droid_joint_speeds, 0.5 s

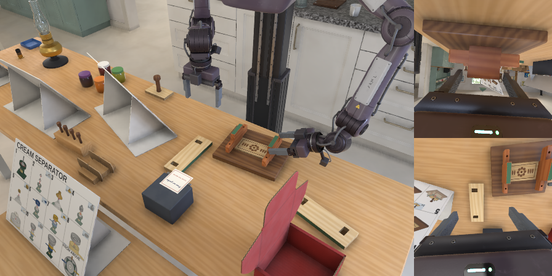R joints -3 2 -31 113 0 -110 30, 372 -46 1040, 0 0 -100, 0 100 0, 110. L joints 43 57 -117 74 9 53 30, 300 210 888, 0 -91 -41, 100 -1 1, 87. Torso joints 945. Base. Camera 1160 473 1666, -64 -41 -65, -51 86 -4

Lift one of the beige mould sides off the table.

[0.00, 0.00, 0.01, 0.00, 0.00, 0.01, -0.01, 0.00, 0.66, 0.27, -0.21, 0.44, -0.80, -0.66, -0.39, 0.12, 0.002, 0.000, 0.000, 0.000]
